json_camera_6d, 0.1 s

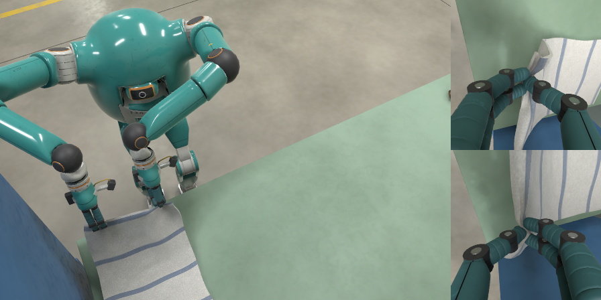R -350 204 1120, 15 79 60, 36 52 -77, 0, tips 0 -8 146, 12 5 147, -12 5 147. L -191 150 1162, 15 78 60, 40 51 -76, 0, tips 0 5 145, 12 -4 147, -12 -6 147. Base. Camera 1971, -4 -60 -80
{"right": {"position": [-0.350, 0.204, 1.120], "rotation": [0.922, -0.330, 0.202, 0.357, 0.523, -0.774], "gripper": 0.000, "thumb": [0.000, -0.008, 0.146], "index": [0.012, 0.005, 0.147], "middle": [-0.012, 0.005, 0.147]}, "left": {"position": [-0.191, 0.150, 1.162], "rotation": [0.905, -0.353, 0.238, 0.400, 0.512, -0.760], "gripper": 0.000, "thumb": [0.000, 0.005, 0.145], "index": [0.012, -0.004, 0.147], "middle": [-0.012, -0.006, 0.147]}, "base": [0.000, 0.000, 0.000]}

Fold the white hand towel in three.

{"right": {"position": [-0.348, 0.189, 1.098], "rotation": [0.928, -0.317, 0.194, 0.334, 0.483, -0.810], "gripper": 0.000, "thumb": [0.000, 0.023, 0.126], "index": [0.012, -0.017, 0.134], "middle": [-0.012, -0.020, 0.132]}, "left": {"position": [-0.187, 0.137, 1.139], "rotation": [0.912, -0.342, 0.226, 0.376, 0.479, -0.793], "gripper": 0.000, "thumb": [0.000, -0.023, 0.126], "index": [0.012, 0.019, 0.133], "middle": [-0.012, 0.018, 0.133]}, "base": [0.000, 0.000, 0.000]}
